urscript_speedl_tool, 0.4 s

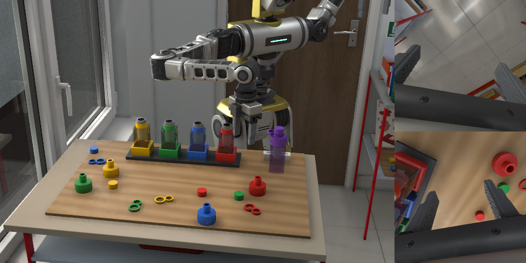R 147 690 1465, 0 100 0, 52 0 -85, 68. L 640 392 1885, 0 100 0, 88 0 48, 110. Base. Camera 847, 0 42 91, 100 0 0

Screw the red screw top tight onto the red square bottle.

speedl(in_tool([-0.032, 0.179, 0.075, 0.01, 0.00, -0.64]), a=5) # right
rq_move(98) # right
speedl(in_tool([0.000, 0.000, 0.000, 0.00, 0.00, 0.00]), a=5) # left
rq_move(0) # left
set_base([0.000, 0.000, 0.000])
